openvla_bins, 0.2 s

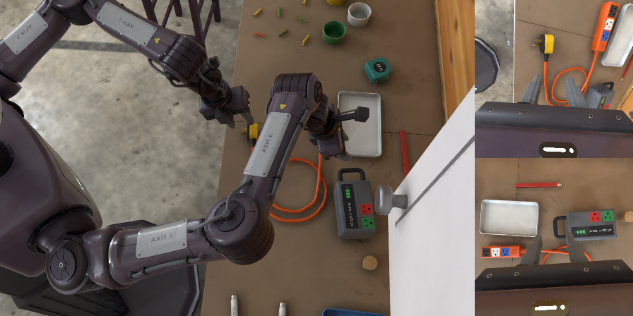R 251 -25 1083, 52 35 78, 3 91 -42, 40. L 8 -92 1159, 40 38 83, 92 -17 -37, 40. Camera 2073, -5 -41 -91

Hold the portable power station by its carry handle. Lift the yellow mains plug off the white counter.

128 134 139 128 128 128 93 129 133 139 128 128 128 93
